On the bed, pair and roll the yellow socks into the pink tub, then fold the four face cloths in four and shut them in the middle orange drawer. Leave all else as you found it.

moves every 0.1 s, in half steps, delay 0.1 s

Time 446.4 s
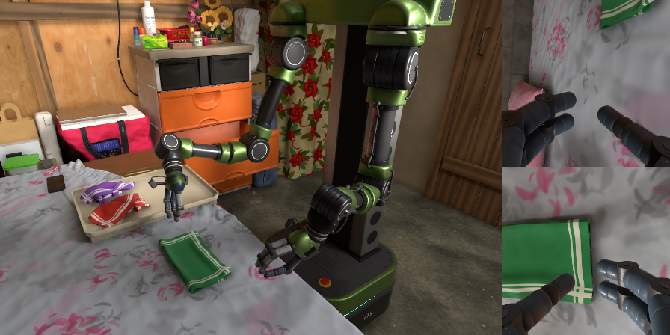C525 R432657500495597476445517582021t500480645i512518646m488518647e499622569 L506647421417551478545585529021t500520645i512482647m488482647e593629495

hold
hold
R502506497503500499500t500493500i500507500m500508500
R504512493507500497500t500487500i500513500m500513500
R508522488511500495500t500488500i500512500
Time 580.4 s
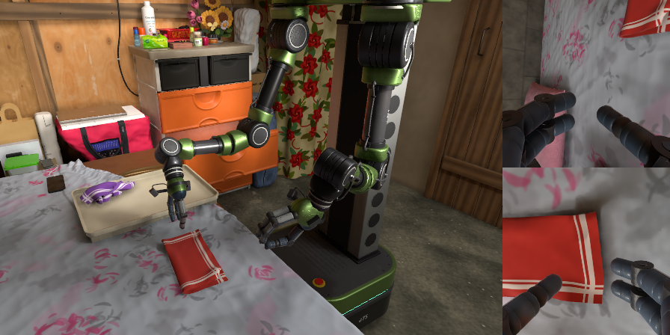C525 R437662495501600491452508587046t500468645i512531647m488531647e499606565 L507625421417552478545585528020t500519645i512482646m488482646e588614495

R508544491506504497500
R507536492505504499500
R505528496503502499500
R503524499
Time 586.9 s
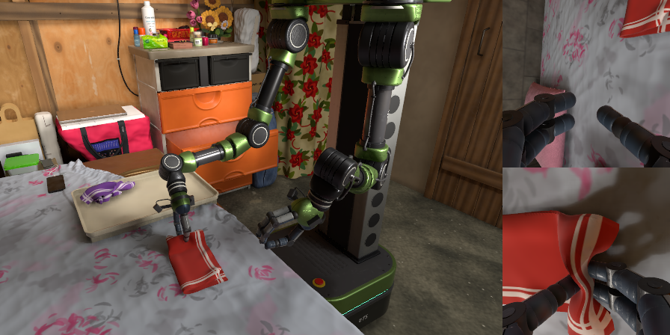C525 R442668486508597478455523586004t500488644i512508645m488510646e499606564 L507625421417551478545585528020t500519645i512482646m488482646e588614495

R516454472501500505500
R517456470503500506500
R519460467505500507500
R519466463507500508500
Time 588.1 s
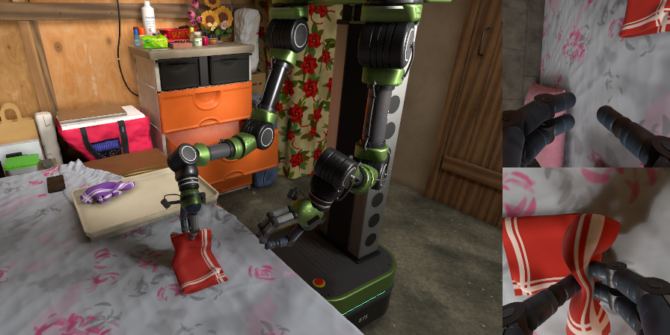C525 R450656471495599490454506588004t500488643i512509646m488510646e503605556 L507625421417552478545585528020t500519645i512482646m488482646e588614495

hold
hold
R509502484508502507500
R515504470515502511500
R521512459521502516500
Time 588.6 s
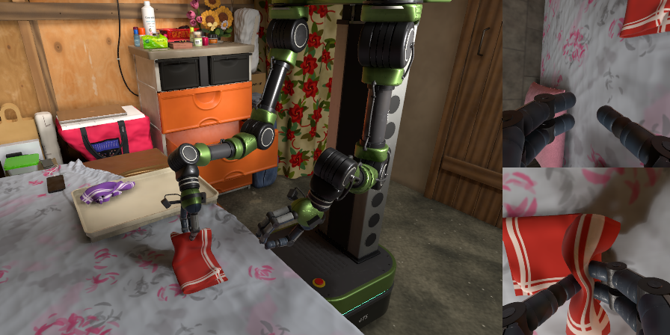C525 R451656470493599492454504589004t500488643i512509646m488510646e503604555 L507625421417552478545585528020t500519645i512482646m488482646e588614495

R522520457522502517500
R523528460522504517500
R522530462522504517500
R521532464522504515500
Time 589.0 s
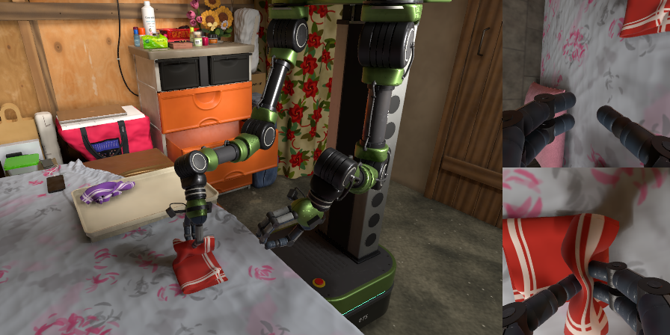C525 R454660463484599504456489589004t500489643i512509646m488510647e504601547 L507625421417552478545585528020t500519645i512482646m488482646e588614495

R521534464523504513500
R517534466521504512500
R517532470521502512500
R514528476517502510500
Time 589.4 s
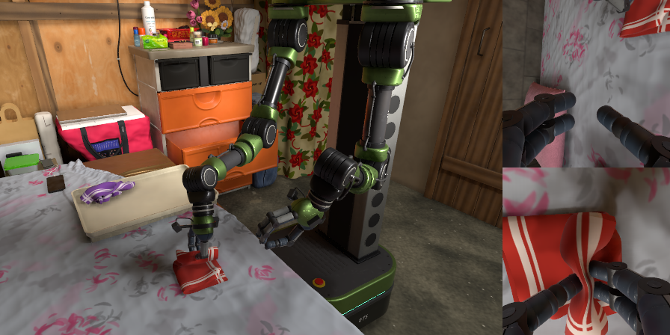C525 R457666458477596517459474588003t500489643i512509646m488510647e504595537 L507625421417552478545585528020t500519645i512482646m488482646e588614495

R510522483512502507500
R508512491507500504500
hold
R503500499
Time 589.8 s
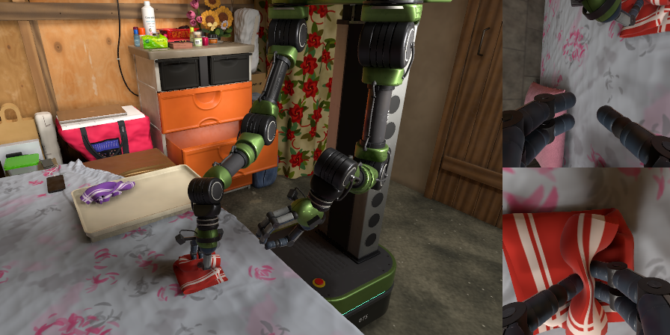C525 R459669455473593524461466586003t500489643i512509646m488511647e504591532 L507625421417552478545585528020t500519645i512482646m488482646e588614495

hold
hold
hold
R504500493495500497500t500518491i500483491m500481490
R506500485489500496500t500501498i500500497m500498496
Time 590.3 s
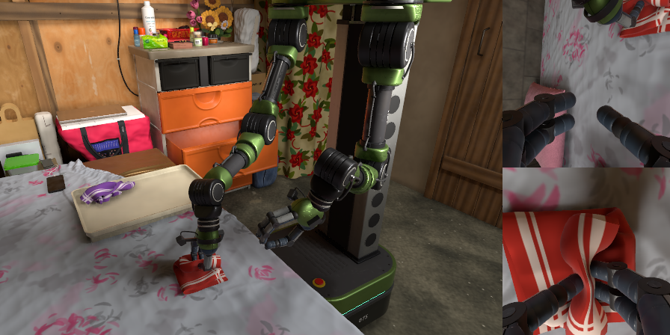C525 R459669454473593524461467586003t500489643i512509646m488511647e504591532 L507625421417551478545585528020t500519645i512482646m488482646e588614495

R508500482485498494500t500481502i500519500m500518499
R507500483483498493500t500474503i500524500m500523500
R507498488483498493500t500473502i500527500m500526500
R506496490483498493500t500485501i500515500m500515500
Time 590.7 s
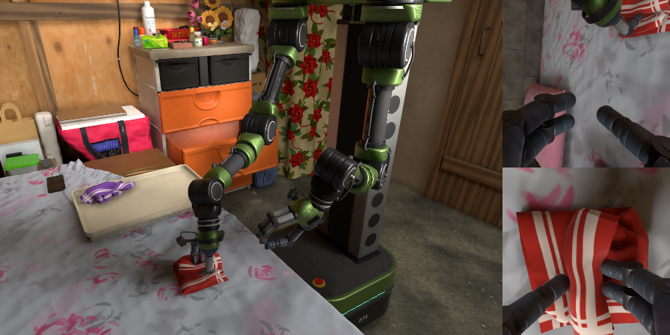C525 R460670451477596516459476588046t500467645i512530646m488530647e504592533 L507625421417551478545585528020t500519645i512482646m488482646e588614495

R504496493483496493500t500495500i500506500m500506500
R506496494483496490500
R503496495483496490500t500501500
R505496496483498490500
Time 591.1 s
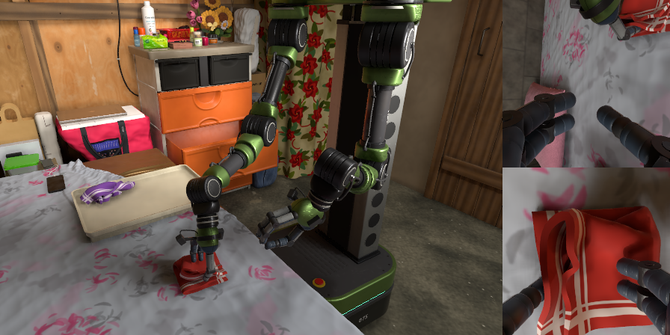C525 R461669449481598506456486589057t500462645i512537646m488536647e504594536 L507625421417551478545585528020t500519645i512482646m488482646e588614495

R502494497483498493500
R502494497483498493500
R502492497483498493500
R504494498483498493500
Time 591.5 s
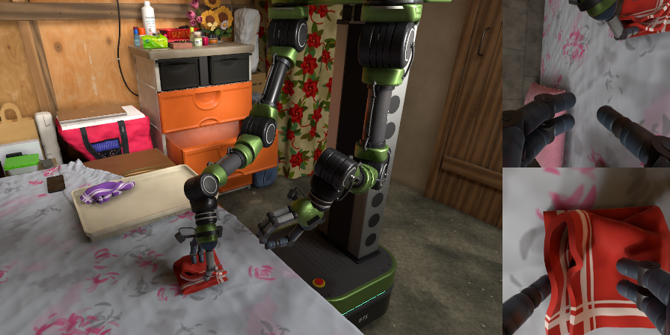C525 R461669448485599497455496589057t500462645i512536646m488536647e503597540 L507625421417551478545585528020t500519645i512482646m488482646e588614495

R503492499483498490500
R501490498482498492500
R503488499483496490500
R503488499483496493500
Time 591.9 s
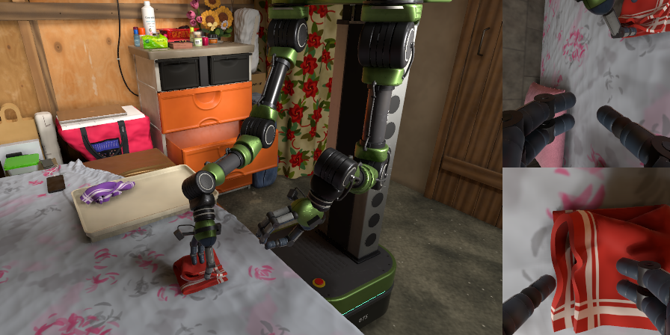C525 R462667448490599488454507588057t500462645i512536646m488536647e503599543 L507625421417551478545585528020t500519645i512482646m488482646e588614495

R503486499483496493500
R500484500483498493500
R498480503488498493500
R498474508492500493500
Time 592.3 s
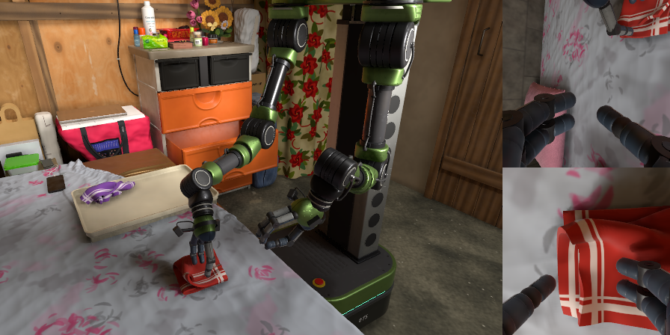C525 R462665447495598479453516587057t500462645i512536646m488536647e503600546 L507625421417551478545585528020t500519645i512482646m488482646e588614495

R495462513494500494500
R492452518494500494500
R487446527495498493500
R485446535495498493500
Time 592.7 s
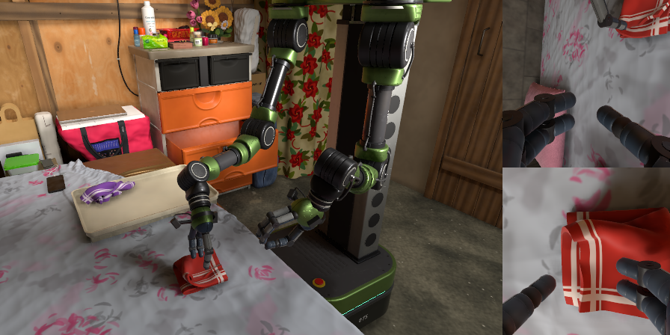C525 R461659450498597476453520586057t500462645i512536646m488536647e503602549 L507625421417551478545585528020t500519645i512482646m488482646e588614495

R480450544494498490500
R477456549493498489500
R473464556492500486500
R472470558492500486500
